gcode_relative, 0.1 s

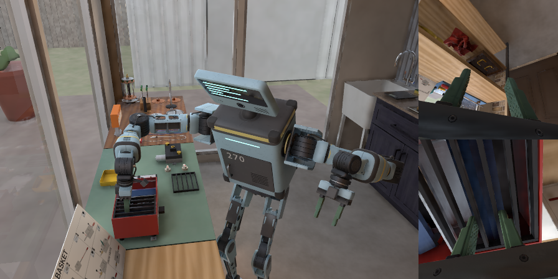R 541 -359 937, 4 -4 -100, 76 65 1, 33. L 357 431 1088, 49 -9 -87, 19 98 0, 54. Base. Camera 1324 561 1840, -76 -48 -45, -53 85 0

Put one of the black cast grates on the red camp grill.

T1 G91 G1 X-0.1 Y0.0 Z-2.3 A-0.6 B-0.2 C0.1 S42.6
